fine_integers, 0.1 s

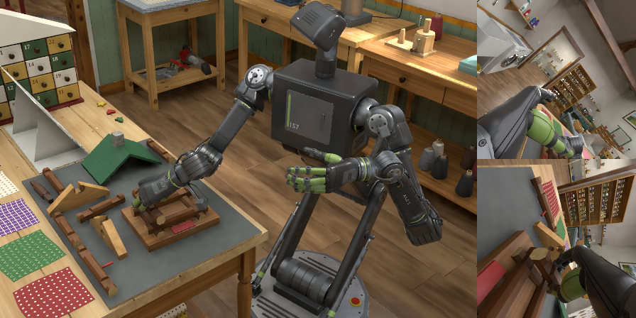R 551 -255 102, -20 -60 -77, 95 -31 0, 20, tips 15 28 124, 24 62 126, 7 63 125, -10 43 56, -22 42 51. L 424 171 363, 23 -97 3, -97 -23 -4, 96, tips 15 12 123, 21 -106 124, 4 -106 125, -13 -107 122, -28 -104 102. Base. Camera 1354 708 1049, -66 -52 -54, -62 79 0
55096,-25543,10223,21375,15425,-7579,2011,1463,2776,12424,2421,6244,12567,675,6331,12527,-1000,4322,5563,-2182,4184,5085,42353,17105,36285,13385,-11058,14280,9600,1503,1197,12309,2112,-10565,12424,397,-10618,12530,-1257,-10690,12154,-2816,-10436,10222,0,0,0

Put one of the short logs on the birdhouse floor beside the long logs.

55137,-25682,8821,21574,15133,-7402,561,1777,5525,11478,2164,4747,12052,525,5033,12006,-1012,4350,5543,-2115,4107,5138,42355,17094,36275,13387,-11066,14283,9600,1502,1195,12310,2112,-10562,12425,397,-10616,12531,-1257,-10692,12153,-2815,-10435,10223,-12,-21,-1
